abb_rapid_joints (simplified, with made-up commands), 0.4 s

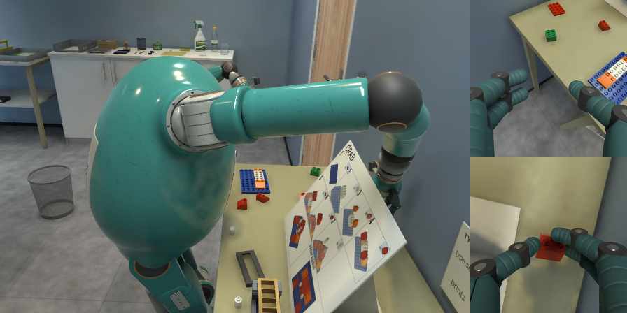R joints 110 63 -119 98 114 -39 45, 508 -194 862, 10 26 -96, 99 -7 8, 18, tips 0 -17 145, 12 11 144, -12 25 147. L joints -5 60 32 118 103 -74 48, 377 365 969, 46 -62 -64, -81 -59 -1, 45, tips 0 31 146, 12 -31 146, -12 -30 147. Torso joints 465. Base. Camera -91 -897 1422, 25 87 -43, 97 -26 2
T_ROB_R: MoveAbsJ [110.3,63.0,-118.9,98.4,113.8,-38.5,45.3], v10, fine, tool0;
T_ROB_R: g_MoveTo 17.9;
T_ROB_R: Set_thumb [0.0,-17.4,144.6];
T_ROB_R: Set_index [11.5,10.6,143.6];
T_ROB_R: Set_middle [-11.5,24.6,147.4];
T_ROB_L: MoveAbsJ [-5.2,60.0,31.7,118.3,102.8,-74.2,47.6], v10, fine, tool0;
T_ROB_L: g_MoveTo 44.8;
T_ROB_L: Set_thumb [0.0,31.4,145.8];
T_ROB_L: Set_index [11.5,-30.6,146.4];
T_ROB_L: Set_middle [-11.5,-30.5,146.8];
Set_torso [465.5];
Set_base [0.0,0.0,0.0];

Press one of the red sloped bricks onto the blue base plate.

T_ROB_R: MoveAbsJ [109.1,58.5,-113.6,96.2,116.3,-45.4,30.6], v150, fine, tool0;
T_ROB_R: g_MoveTo 4.5;
T_ROB_R: Set_thumb [0.0,-11.4,142.9];
T_ROB_R: Set_index [11.5,13.6,144.5];
T_ROB_R: Set_middle [-11.5,11.0,143.1];
T_ROB_L: MoveAbsJ [-5.2,59.9,31.4,118.1,102.6,-74.2,47.5], v10, fine, tool0;
T_ROB_L: Set_index [11.5,-30.7,146.3];
T_ROB_L: Set_middle [-11.5,-30.6,146.8];
Set_torso [466.6];
Set_base [-0.2,0.3,0.0];
